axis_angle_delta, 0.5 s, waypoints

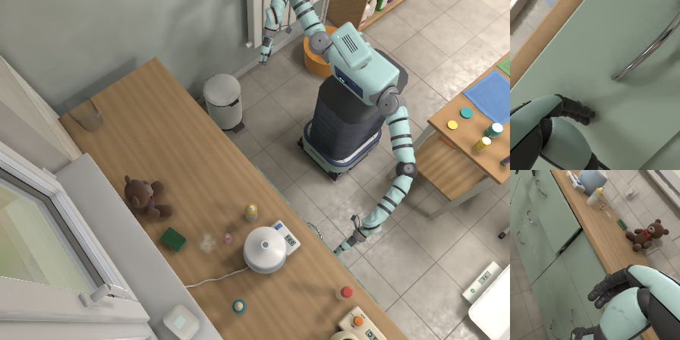R 416 -312 409, 0 0 -100, 92 40 0, 36, tips 13 15 104, 17 64 105, 3 64 106. L 716 541 98, 37 0 -93, -93 1 -37, 81, tips 13 10 103, 18 -89 104, 3 -89 106. Base. Camera 1198 546 1883, -24 -29 -93, -76 65 -1

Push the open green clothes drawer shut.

right position: 0.0 0.0 0.0; rotation: -0.14 0.99 0.08 0.1; gripper: 3.6; thumb: 0.0 0.0 0.0; index: 0.1 0.0 0.0; middle: 0.0 0.0 0.0
left position: 2.4 0.0 -0.1; rotation: 0.47 0.86 0.20 0.2; gripper: 8.0; thumb: 0.0 0.0 0.0; index: 0.0 0.0 0.0; middle: -0.1 -0.3 -0.1
base: 0.0 0.0 0.0
